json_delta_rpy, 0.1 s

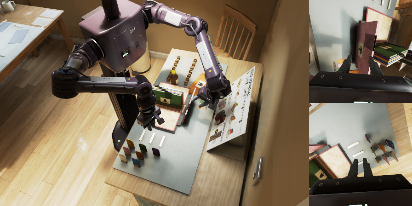R 448 -198 199, 0 0 -100, 0 -100 0, 14. L 497 103 126, -55 -22 -80, -74 -31 60, 47. Base. Camera 961 -565 1185, -48 39 -79, 72 69 -10

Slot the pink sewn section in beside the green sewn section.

{"left": {"position": {"x": 0.4, "y": -0.1, "z": 4.7}, "grip": 0.42}}
